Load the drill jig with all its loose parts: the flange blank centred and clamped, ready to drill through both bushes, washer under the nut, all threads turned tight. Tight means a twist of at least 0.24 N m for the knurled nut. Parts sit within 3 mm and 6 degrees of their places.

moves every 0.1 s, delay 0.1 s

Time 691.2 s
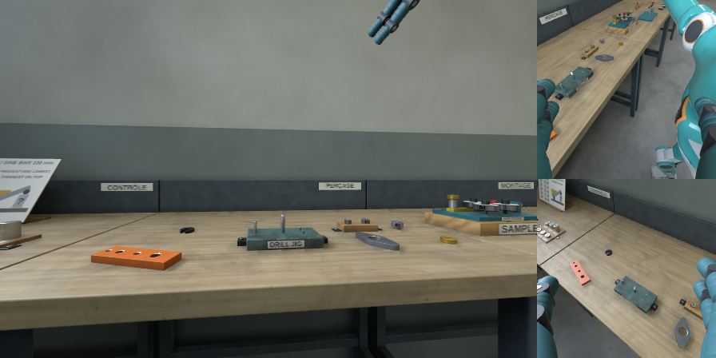C500 R539431320439548562571499570126t500425646i512574647m488574647e617461304 L460457263579538547549505413126t500575645i512426647m488426647e380500221 E471500

hold
R500496499 L500497499
R501488498501500501500e500490499 L501489498501500500500e501488496
R502479496e501482498 L502479498501500501500e502478492
R502473496501500501500e503475494 L502472498501500501500e504471490
R502471497501500500500e505472491 L501471498501500500500e505471490
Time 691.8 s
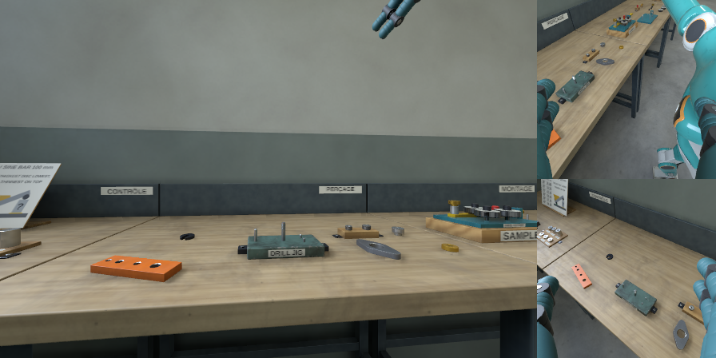C500 R537431314440547565573499568126t500425646i512574647m488574647e614464296 L456458260581538545546507412126t500575645i512426647m488426647e374502220 E471500

R501474498e505474490 L500474498501500500500e506475489
R500479499e506478490 L500479499e507480488
R500483500e507481489 L500483500e508482487
R499485502e508481487 L500485502499500500500e509483485
R497491505499500500500e509484485 L499490503498500499500e511488482
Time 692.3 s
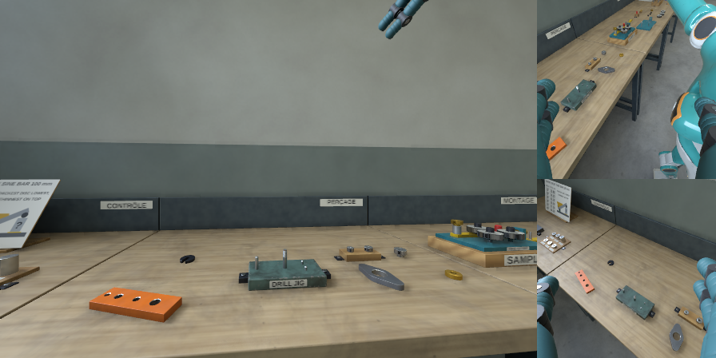C500 R538427311439546564572498570126t500425646i512574647m488574647e619459290 L459454255579538547548508413126t500575645i512426647m488426647e381497208 E471500

R496500507498500499500e507491490 L497499505498500499500e509496485
R497505506498500499500 L497505505
hold
hold
hold
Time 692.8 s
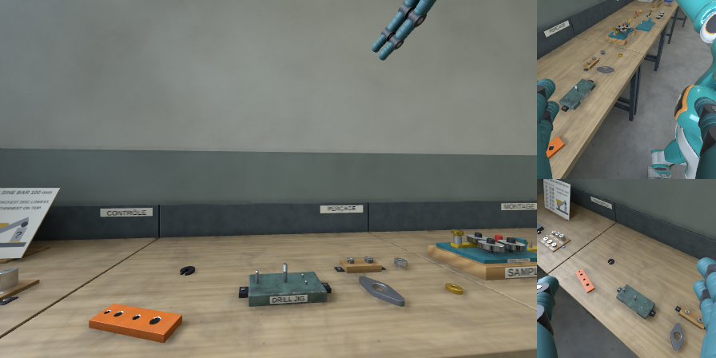C499 R538439317439549562571499570126t500425646i512574647m488574647e623467290 L459466261580538546549505413126t500575645i512426647m488426647e386507205 E471500

hold
B504498492
B513493478
B523487462
B531482448
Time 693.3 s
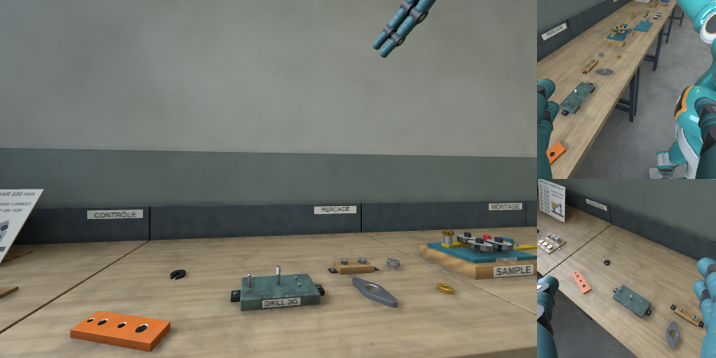C500 R544439319441548565574499567126t500425646i512574647m488574647e627468290 L463466265581538544545506411126t500575645i512426647m488426647e388508214 E471500

B537479438
B540477433
B540477432
B537478436
R501500499 B532481444
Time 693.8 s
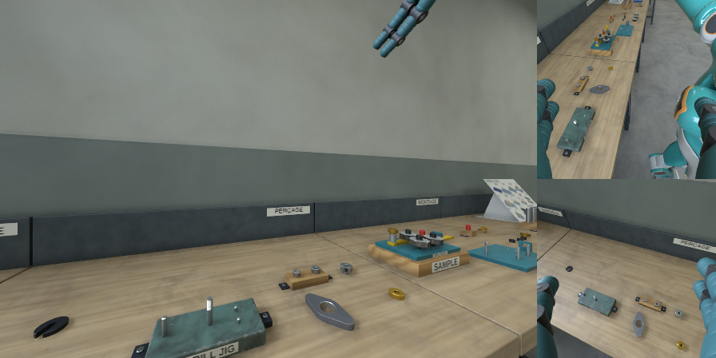C500 R543442316441548564573499568126t500425646i512574647m488574647e624470287 L462468262581538544546505411126t500575645i512426647m488426647e387510203 E471500

L501499498 B525486456
B516491471
B507496488
hold
hold
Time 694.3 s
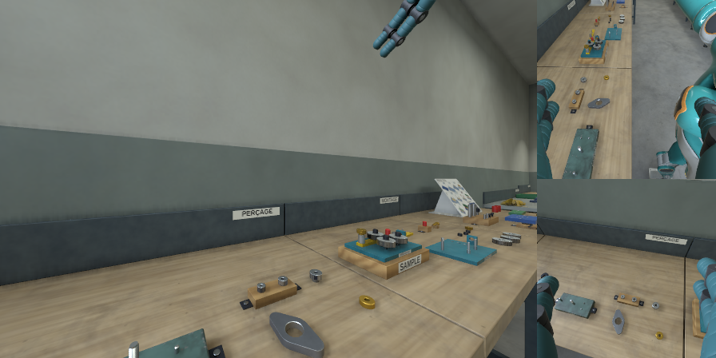C499 R538437316440548563572499569126t500425646i512574647m488574647e622465288 L459464261580538546547505412126t500575645i512426647m488426647e384505206 E471500

hold
hold
hold
hold
hold
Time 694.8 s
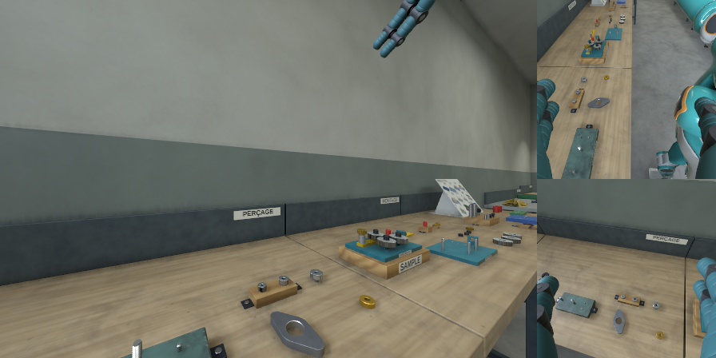C500 R536437316439548563571499570126t500425646i512574647m488574647e620465289 L457464260580538547549505413126t500575645i512426647m488426647e384505204 E471500

R500500500 E501501
E515517
E541545
L500500500 E571578
E590599
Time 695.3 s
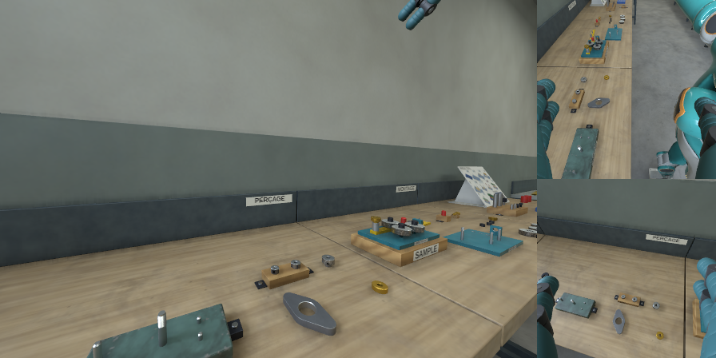C503 R544438316442548566575499566126t500425646i512574647m488574647e627466284 L463465263582538542544505410126t500575645i512426647m488426647e386506212 E476506

E592602
E575582
E546550
hold
hold
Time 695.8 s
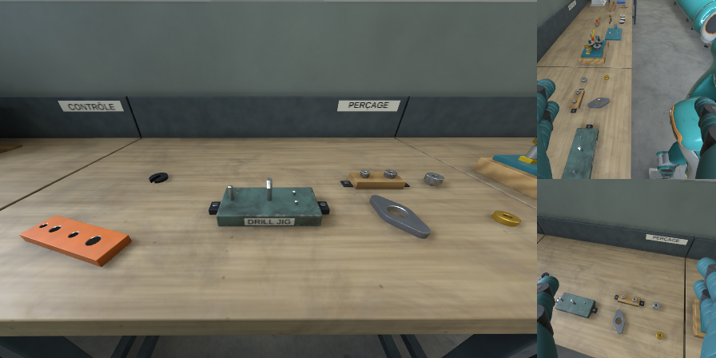C530 R574427289476548584596499528126t500425646i512574647m488574647e635455225 L478454276592538503501505400126t500575645i512426647m488426647e387495263 E499531

hold
hold
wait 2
R503509506495500498500t500506500i500494500m500494500
R507521513490499496500t500512500i500488500m500488500
R511532519486499495500t500511500i500489500m500489500
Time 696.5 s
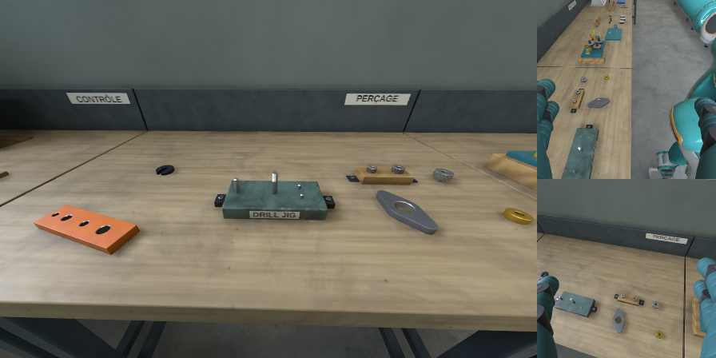C532 R580429285479551583597499525126t500426646i512572647m488572647e639454218 L483453274592538501499505400126t500575645i512426647m488426647e392495263 E500532

R514541523484499494500t500510499i500490499m500490499
R514547521483499494500t500507500i500489500m500489500
R512551516484499495500t500506500i500489500m500489500
R511555513485499495500t500505500i500488500m500488500
R511558511485499495500t500506500i500489500m500489500
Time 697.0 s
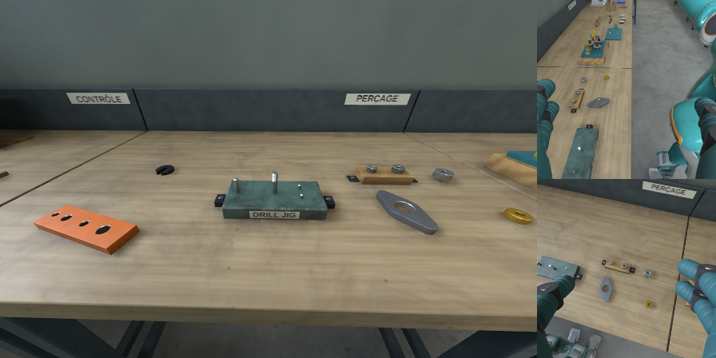C532 R587452295483575564596497528095t500442646i512554647m488554647e639455218 L483453274592538501499505400126t500575645i512426647m488426647e392495263 E500532

R511560508485498495500t500507500i500489500m500489500
R510560506486498495500t500508500i500488500m500488500
R510560505486499495500t500509500i500488500m500488500
R510560505486499496500t500509500i500488500m500488500
R511560505486499496500t500509500i500495500m500495500
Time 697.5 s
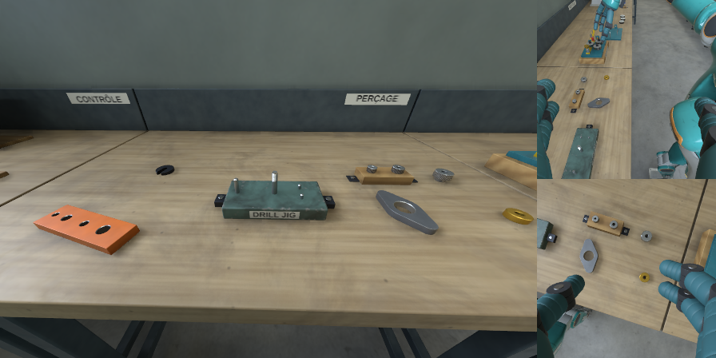C532 R593485299490591540595497532068t500452646i512537647m488537647e640462220 L483453274592538501499505400126t500575645i512426647m488426647e392495263 E500532

R511560506486498496500t500509500i500495500m500495500
R511560506486498496500t500511500i500496500m500496500
R511560505487499495500i500499500m500499500
R511558505488499495500t500508498i500492498m500492498
R510554504489499496500t500503500i500498500m500498500
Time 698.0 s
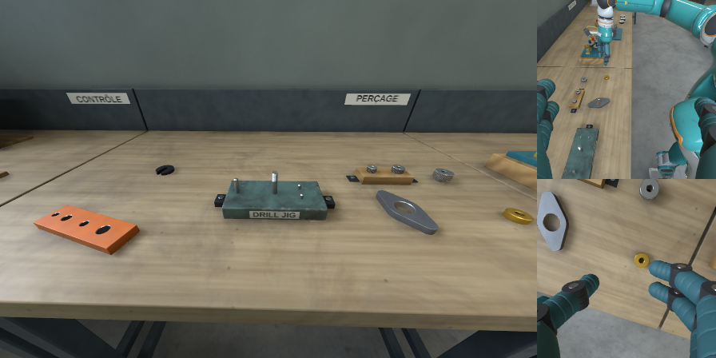C532 R600522301497599512594499535044t500467646i512529647m488529647e637479231 L483453274592538501499505400126t500575645i512426647m488426647e392495263 E500532

R508542503491499498500t500507499i500495499m500495499
R505528502494499498500t500515497i500490498m500490498
R502513501t500501500i500502500m500502500
R500504500
hold
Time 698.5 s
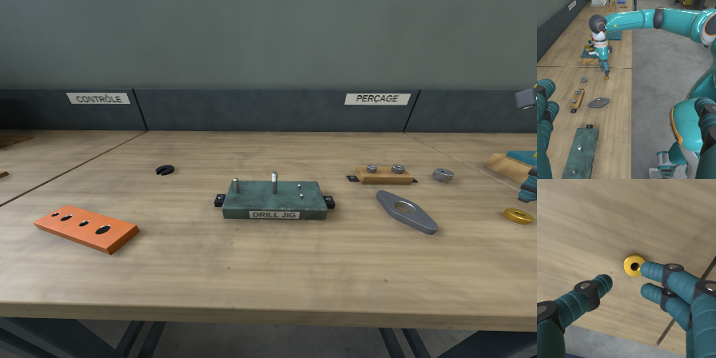C532 R603539302500600500593500537028t500477644i512522646m488522646e634485235 L483453274592538501499505400126t500575645i512426647m488426647e392495263 E500532

hold
R504507500
R507514501
R506517501500500501500
R504517500
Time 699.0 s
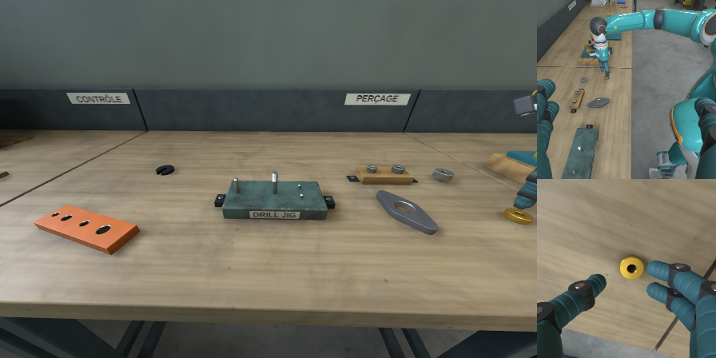C532 R605543302500600500593500537038t500472645i512527646m488527646e634487234 L483453274592538501499505400126t500575645i512426647m488426647e392495263 E500532

R502515500
R501511500
R500507500
R500506500
hold
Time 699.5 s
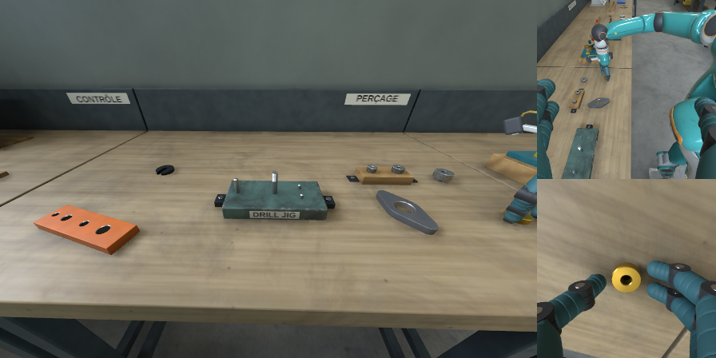C532 R606549302500600500593500537038t500472645i512527646m488527646e634489233 L483453274592538501499505400126t500575645i512426647m488426647e392495263 E500532

hold
hold
Rt500504501i500496501m500496501
Rt500504500
Rt500505500
Rt500506500i500495500m500495500
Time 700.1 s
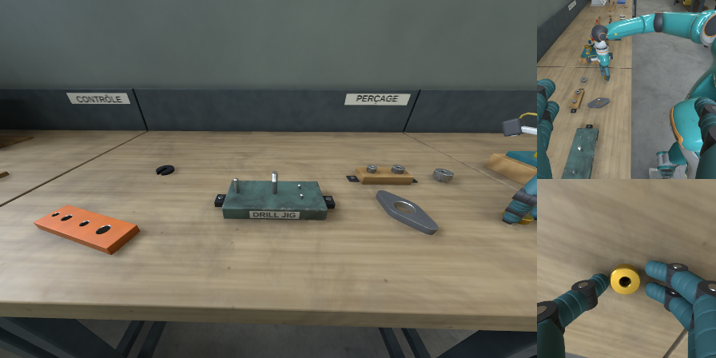C532 R606549303500600500593500537033t500475646i512525647m488525647e634489233 L483453274592538501499505400126t500575645i512426647m488426647e392495263 E500532

Ri500494500m500494500
Rt500505500i500494500
Rt500506500i500494500m500495500
Rt500501500i500499500m500499500
Rt500507497i500494498m500495498
R499502499t500512494i500490496m500490496
Rt500517493i500486495m500486495
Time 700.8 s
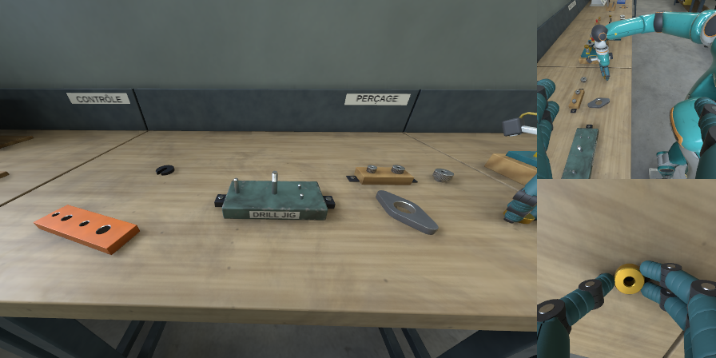C532 R606549303500600500593500537023t500481646i512521647m488521647e634489233 L483453274592538501499505400126t500575645i512426647m488426647e392495263 E500532

hold
R499497499t500515494e499503500
R499491499
R494479501
R485468501
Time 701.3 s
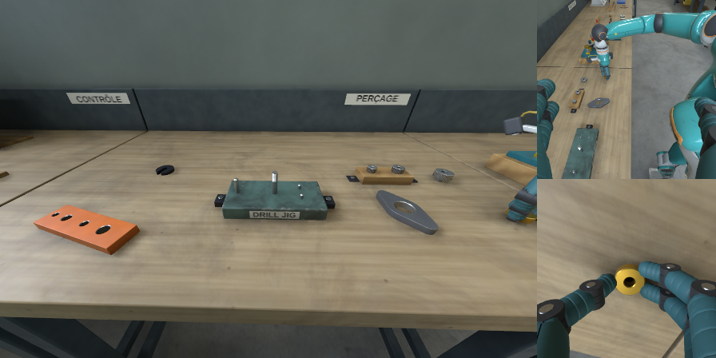C532 R606548302500600500593500537021t500482645i512519646m488520646e634490233 L483453274592538501499505400126t500575645i512426647m488426647e392495263 E500532

R471465501
R456470501
R447477501e485498529
R443483501e483491533
R441488501e479490535
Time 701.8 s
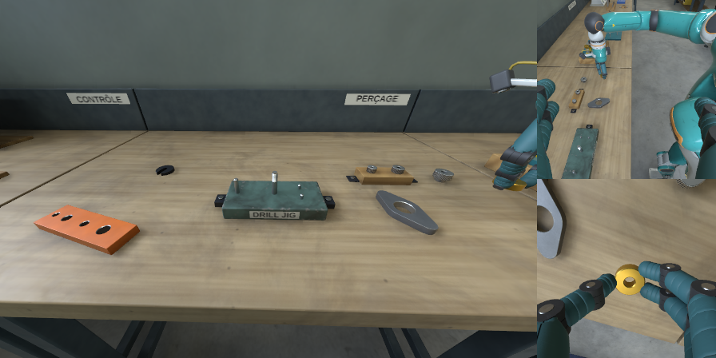C532 R587532303500600500593500537021t500482645i512519646m488520646e630486243 L483453274592538501499505400126t500575645i512426647m488426647e392495263 E500532

R440491501e475491536
R440493501e470495536
R440496501e467493536
R440498501500499500500e463495535
R440498501
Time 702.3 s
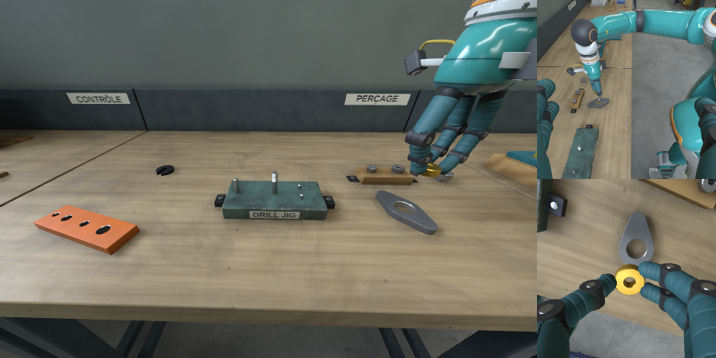C532 R554528304500600500593500537020t500482645i512519646m488520646e615482262 L483453274592538501499505400126t500575645i512426647m488426647e392495263 E500532

R440499501e456497530
R440500501e455492527
R442501501e453495523
R445502501
R453501501
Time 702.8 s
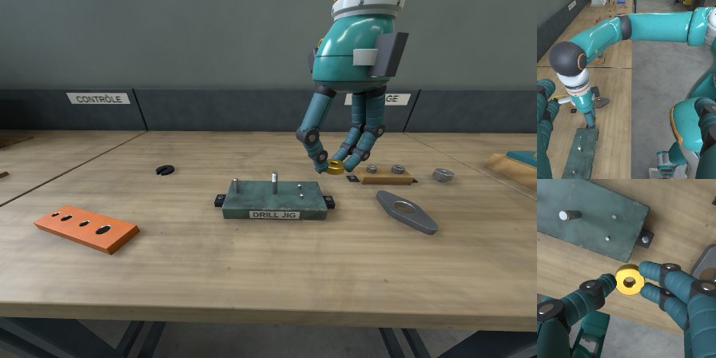C532 R522527305500600500593500537020t500482645i512519646m488520646e591480278 L483453274592538501499505400126t500575645i512426647m488426647e392495263 E500532

R466501501
R480500500
R493500500
hold
hold
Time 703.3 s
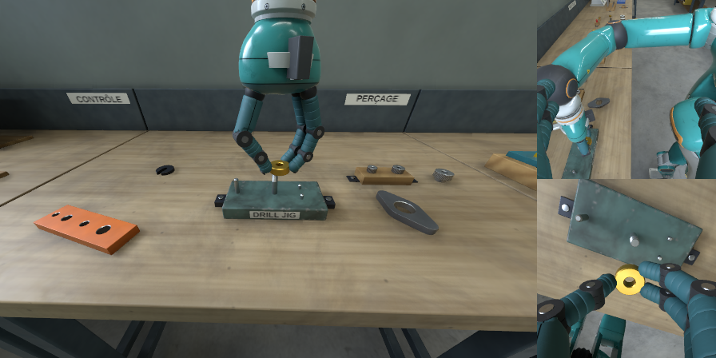C532 R505528305500600501593500537020t500482645i512519646m488520646e576480283 L483453274592538501499505400126t500575645i512426647m488426647e392495263 E500532

hold
R499502507
R497505514
R496507518
R497508517
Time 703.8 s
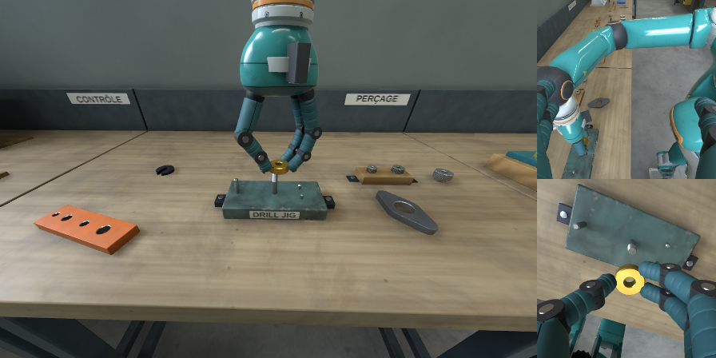C532 R505529308500600500593500537020t500482645i512519646m488520646e575480283 L483453274592538501499505400126t500575645i512426647m488426647e392495263 E500532

R498507510501500501500
R500506503
R500506500
R500506500
R500508500
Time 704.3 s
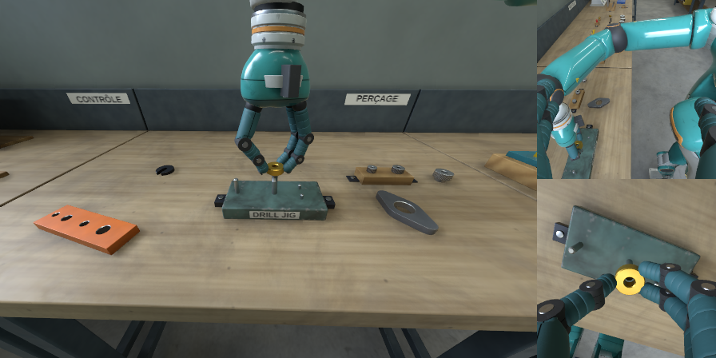C532 R504533313499600501593501537020t500482645i512519646m488520646e573481283 L483453274592538501499505400126t500575645i512426647m488426647e392495263 E500532

R500511500
R500513500
R500514500
R500514500
R500513500
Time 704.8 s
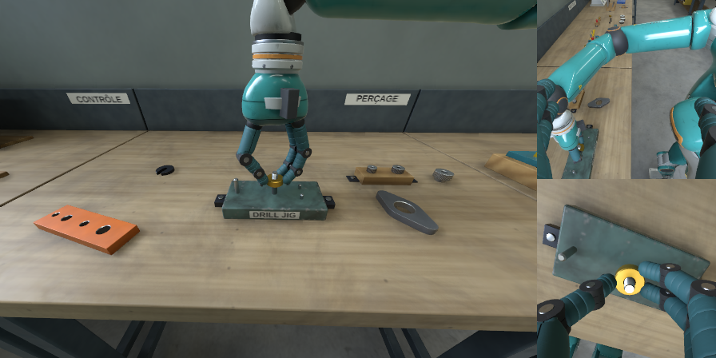C532 R504539313499600501593501537020t500482645i512519646m488520646e573484282 L483453274592538501499505400126t500575645i512426647m488426647e392495263 E500532

R500510500
R500507500
R500504500
hold
hold
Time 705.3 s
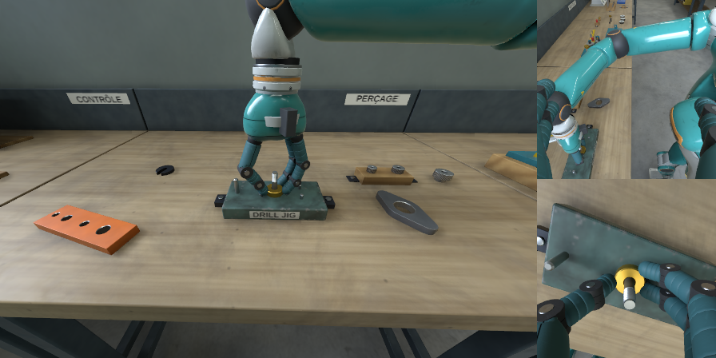C532 R504543313499600501593500537020t500482645i512519646m488520646e573487282 L483453274592538501499505400126t500575645i512426647m488426647e392495263 E500532

Rt500511496i500491497m500491498
Rt500504499i500497499m500497499
Rt500499500i500501500m500501500
Rt500498500i500502500m500502500
Rt500497500i500503500m500503500
Rt500496500i500505500m500505500
Rt500492500i500508501m500508501
Rt500491500i500508501m500509501
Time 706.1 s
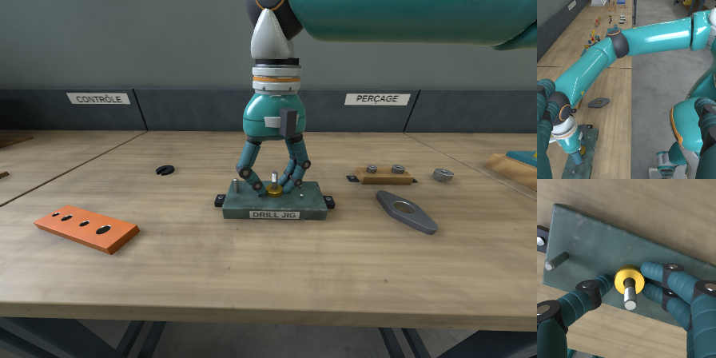C532 R504543313499600501593501537030t500477645i512523646m488524646e573487282 L483453274592538501499505400126t500575645i512426647m488426647e392495263 E500532

Rt500492500i500508501m500508501
Rt500498500i500507501m500508501
Rt500501500
hold
R501500500m500504501
R501491500m500503502
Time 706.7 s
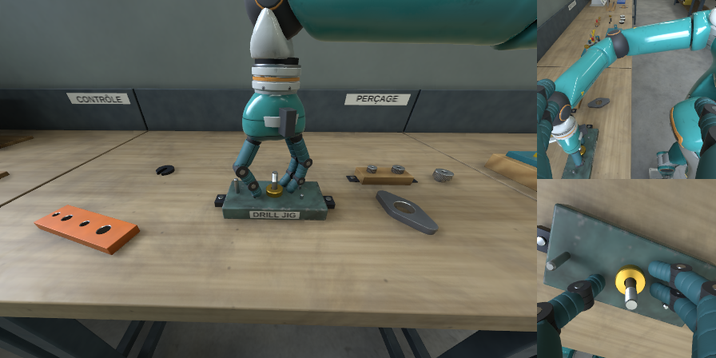C532 R504543313499600501593500537041t500471645i512529646m488530646e573487282 L483453274592538501499505400126t500575645i512426647m488426647e392495263 E500532

R502480500
R506472500i500498500m500496500
R513471498i500496500m500494499
R529478497
R544487495499501499500
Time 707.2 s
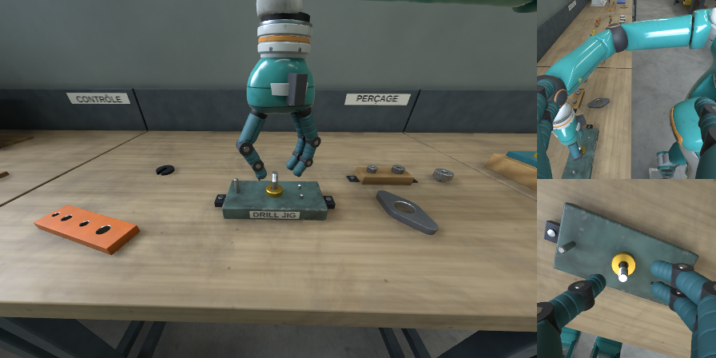C532 R507533313499600502593501537041t500472645i512530647m488530647e576481283 L483453274592538501499505400126t500575645i512426647m488426647e392495263 E500532

R554497494
R557504494499501500500m500499500e549504480
R557509493499502500500
R556512493
R553514494499501500500
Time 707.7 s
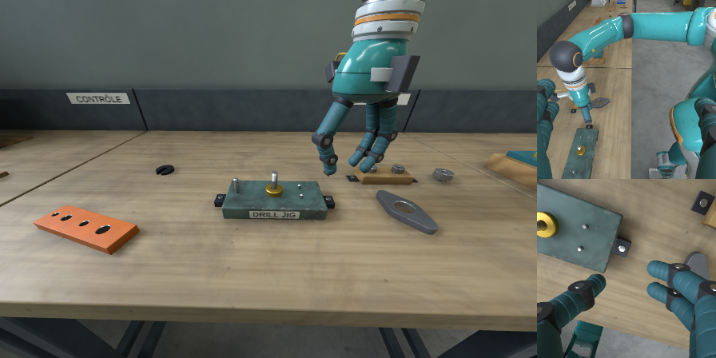C532 R535531309499600501594501535039t500472645i512527647m488527647e601481273 L483453274592538501499505400126t500575645i512426647m488426647e392495263 E500532

R547516495499501500500
R535514496
R523510497500501499500
R511505499
R503502500
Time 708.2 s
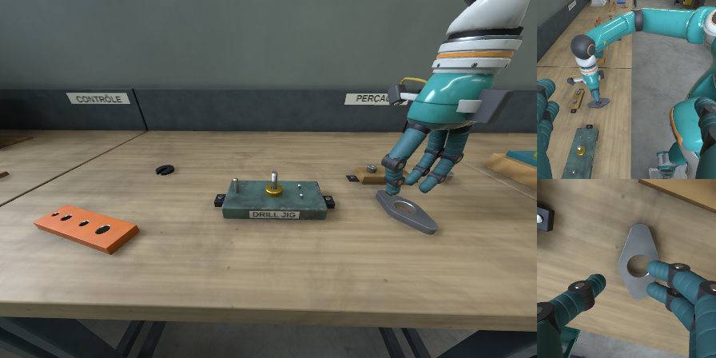C532 R557538306499600500594501533038t500472645i512527647m488527647e617481261 L483453274592538501499505400126t500575645i512426647m488426647e391495263 E500532

hold
hold
R503508500500501500500t500491500i500508500m500509500
R505515501500502500500t500488500i500512500m500512500
R505518501m500511500
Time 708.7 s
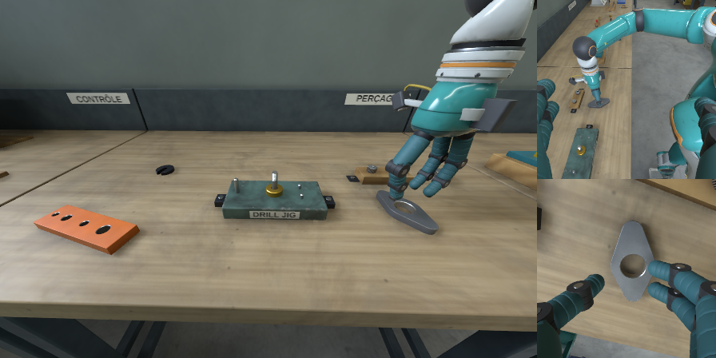C532 R560542307500600500595500532050t500465645i512533647m488533647e618482260 L483453274592538501499505400126t500575645i512426647m488426647e392495263 E500532

R504518501500501500500
R502516500
R500512500
R500509500
R500506500
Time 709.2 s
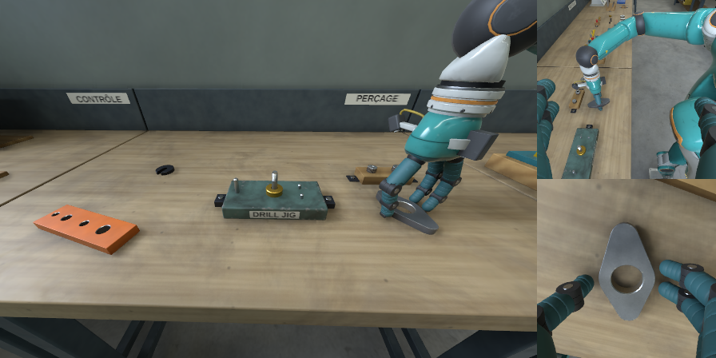C532 R561549307500600500595500531062t500460645i512539647m488539647e618486259 L483453274592538501499505400126t500575645i512426647m488426647e392495263 E500532

R500504500
Ri500501500m500501500
hold
hold
Rt500504500i500496500m500496500
Rt500505500i500495500m500495500
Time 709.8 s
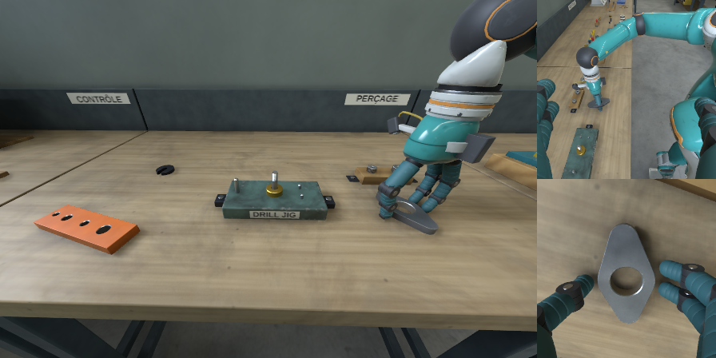C532 R561550307501600500595499531062t500460645i512539646m488539646e618486259 L483453274592538501499505400126t500575645i512426647m488426647e392495263 E500532

Rt500505500
Rt500505500m500495500
Rt500500501i500495500
Rt500499500
Rm500495501
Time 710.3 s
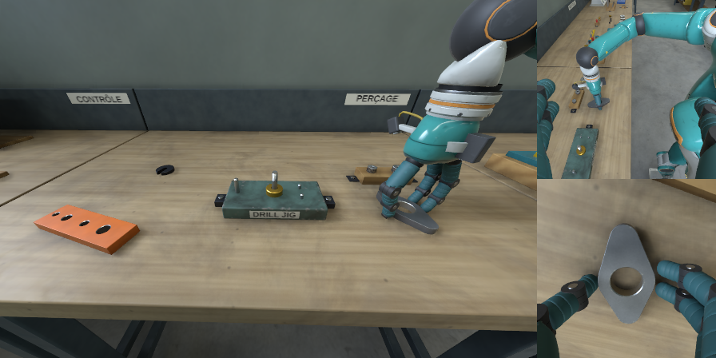C532 R561549307501600500595499531053t500465646i512535646m488535646e618486259 L483453274592538501499505400126t500575645i512426647m488426647e392495263 E500532

Ri500496501
Ri500496501
Ri500495500m500495500
Ri500495500m500495500
Ri500495500m500495500
Ri500495500
Rm500495500
Ri500495500m500499500
Rt500507499i500495499m500495499
Rt500519496i500486497m500486497
Rt500529491i500478494m500478494
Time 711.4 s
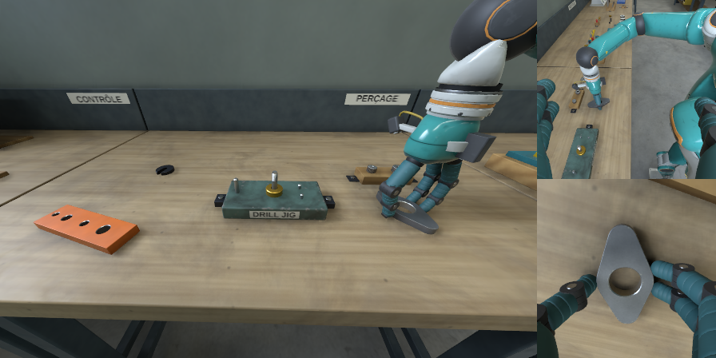C532 R561549307501600501595499531049t500465645i512531646m488531646e618486259 L483453274592538501499505400126t500575645i512426647m488426647e392495263 E500532

R498502499t500530490i500475493m500476493
R498495499t500530489i500473492m500474492
R497486499
R492472501500495501500
R483463501500489500500m500475493
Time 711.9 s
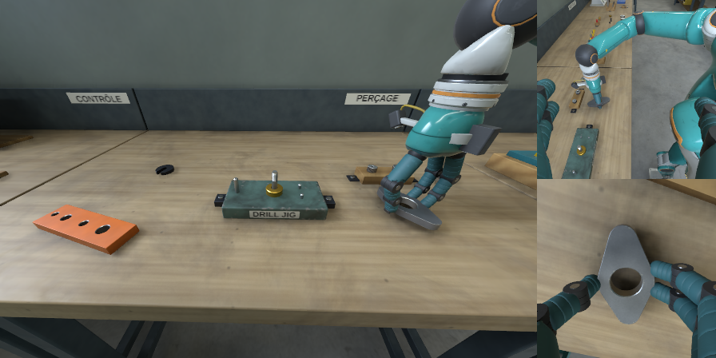C532 R560545307500600500595500532045t500467645i512529646m488530646e618485259 L483453274592538501499505400126t500575645i512426647m488426647e392495263 E500532

R468463503500480500500
R455470505500472500500
R446479506500467500500
R443487506501464500500
R442493505501464500500
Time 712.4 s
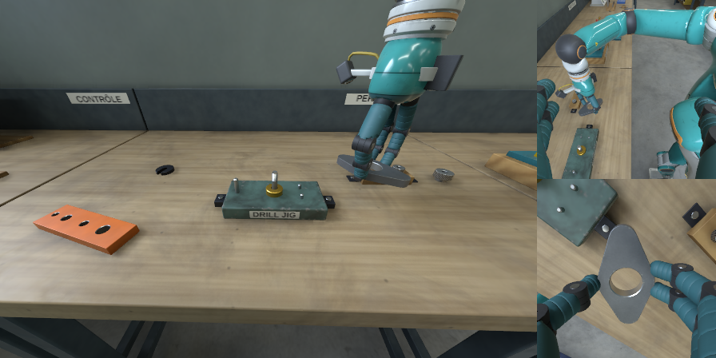C532 R538530309500600500570500572045t500467645i512529646m488530646e605479271 L483453274592538501499505400126t500575645i512426647m488426647e392495263 E500532

R443496505501464500500
R445499505501466500500
R450501505500469500500
R461501504500476500500
R474501503501484500500
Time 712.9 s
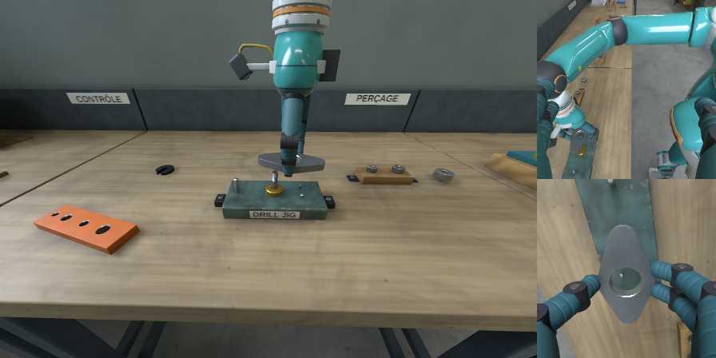C532 R507529312501600501511499599045t500467645i512529646m488530646e575477283 L483453274592538501499505400126t500575645i512426647m488426647e392495263 E500532

R488500501501491501500
R497500500
hold
hold
R501507500500501500500
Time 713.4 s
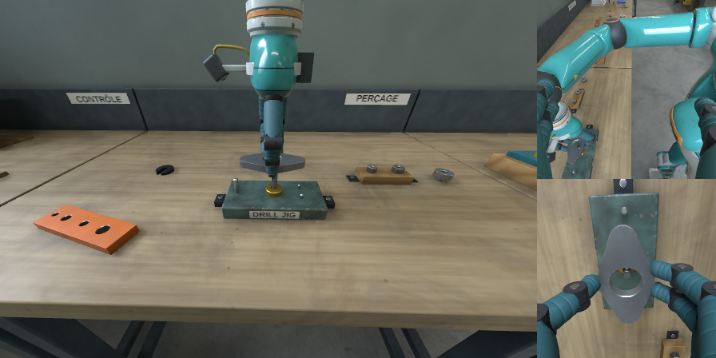C532 R504529313500600502503498600045t500467645i512529646m488530646e573477284 L483453274592538501499505400126t500575645i512426647m488426647e392495263 E500532

R502515501499501499500
R503519501499501499500
R502518500
R502515500500501500500
R501511500
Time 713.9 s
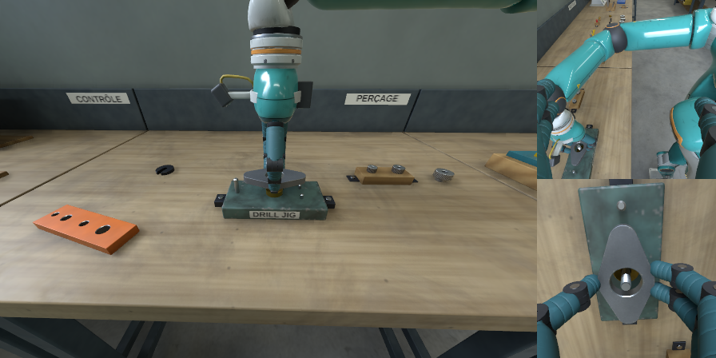C532 R505538313501600501504499600045t500467645i512529646m488530646e573481283 L483453274592538501499505400126t500575645i512426647m488426647e392495263 E500532

R500507500
R500505500
R500504500
R500505500
R500505500
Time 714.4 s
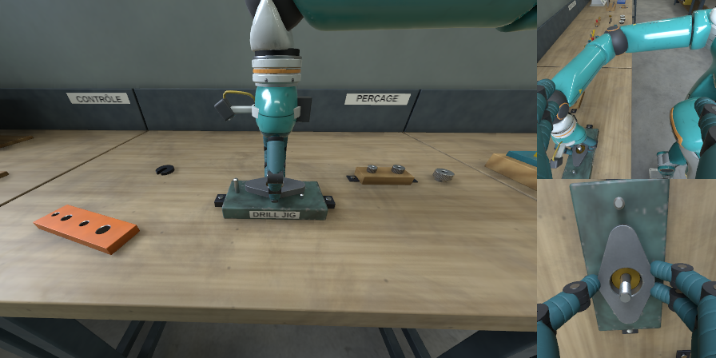C532 R505542313501600501504499600045t500467645i512529646m488530646e573483283 L483453274592538501499505400126t500575645i512426647m488426647e392495263 E500532

R500505500
R500503500
hold
hold
R500502500t500516496i500487497m500487497 L496510504501501505500t500492500i500509500m500509500
Rt500499500i500499500m500499500 L491522508502501511500t500488500i500512500m500512500
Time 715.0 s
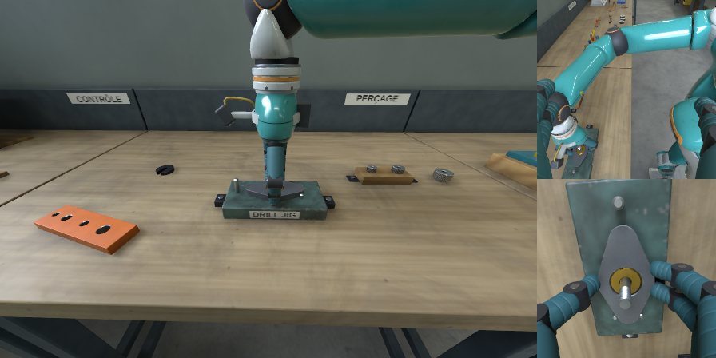C532 R505543313501600501505499600045t500467645i512529646m488530646e573484283 L483453274592538501499505400126t500575645i512426647m488426647e392495263 E500532

Rt500499500i500502500m500502500 L485535511503501517500t500489500i500511500m500511500
R500500500t500498500i500503500m500503500 L479545514503502521500t500491500i500511500m500511500
R501492500t500498500i500504500m500504500 L475550516503503522500t500493500i500511500m500511500
R503482501500501500500t500496500i500507500m500507500 L473550516503503522500t500494500i500511500m500511500
R514478506505502501500i500507500 L472549516503503521500t500494500i500511500m500511500
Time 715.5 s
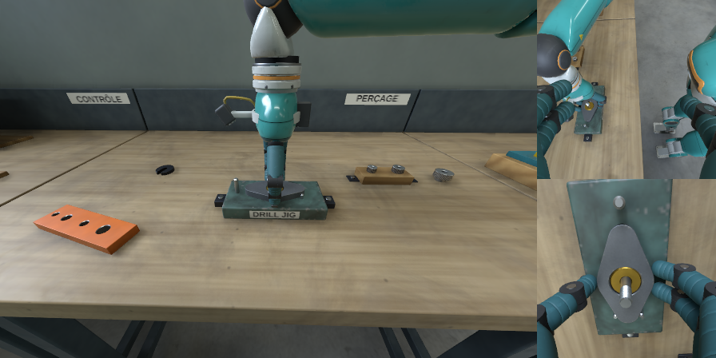C532 R505542313501600501504499600051t500463645i512532646m488532646e573483283 L474474280576565500493509401099t500560646i512443647m488443647e387494259 E500532

R528481511510504503500t500499500i500505500 L471549516503504520500t500494500i500511500m500511500e484491485
R542485515516506505500 L470550516503504520500t500493500i500511500m500511500e482488484
R552487519520508507500 L469549515502503520500t500492500i500511500m500511500e483484485
R557489520520508509500 L469549513502503520500t500491500i500505500m500505500e487489489
R557487520521508509500 L468548513502504519500t500491500i500505500m500505500e493496492
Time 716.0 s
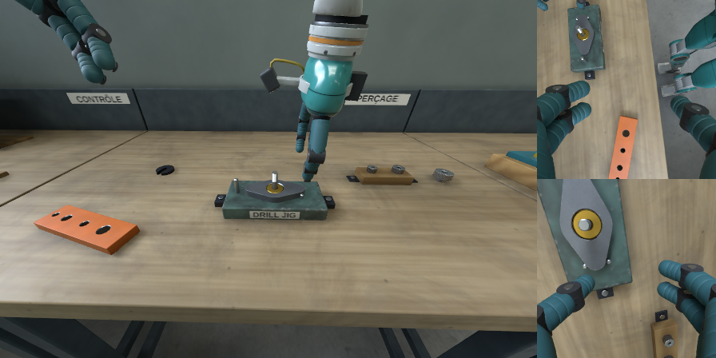C532 R522533320495597524514477596060t500461645i512538646m488538646e594479277 L457502289547588500483509402074t500550646i512459647m488459647e379490251 E500532

R557486517521507509500 L468549509501504519500t500491500e494499492
R556482516520507510500 L468546506501503518500t500496500i500501500m500501500e492492492
R555482514519507510500 L469545504501503517500t500494499i500508499m500508499e495496494
R553480513519506510500 L472540505501503516500t500497500i500501500m500501500
R551477512518505510500 L478531506500503513500t500492499i500506499m500506499
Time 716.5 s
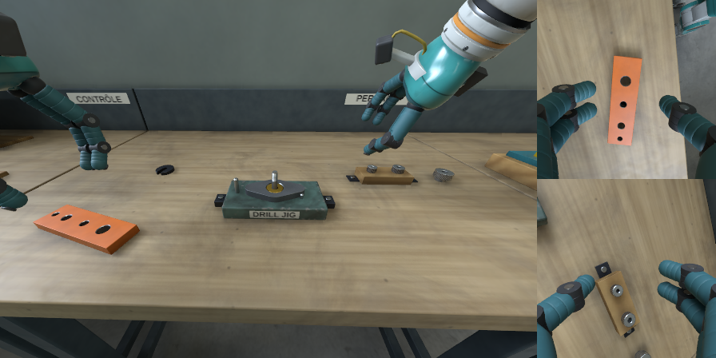C532 R553523330485579560533447578060t500461645i512538646m488538646e624476254 L438529294514599500474503404058t500540646i512464647m488464647e375488247 E500532

R547480510515504509500 L485522505500502508500t500499500i500497500m500497500
R535483505511503507500 L492511503500501504500
R522487499508502505500 Lt500502500i500497500m500497500
R510493498504501503500
hold
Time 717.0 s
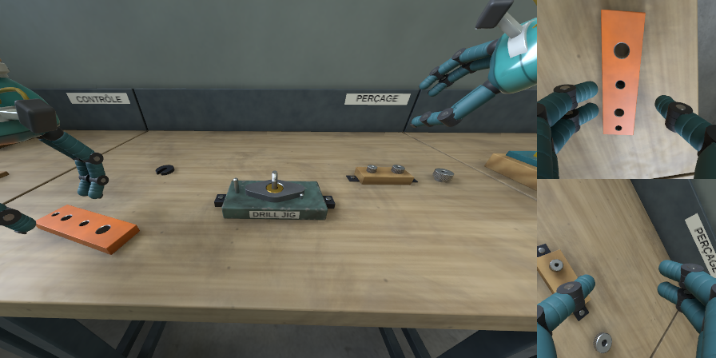C532 R575512334480559578546435560060t500461645i512538646m488538646e636469233 L431539296500600499470499405054t500536646i512465646m488465646e375490247 E500532

hold
hold
L502508502501500500500
L503516503
L502519503501501500500
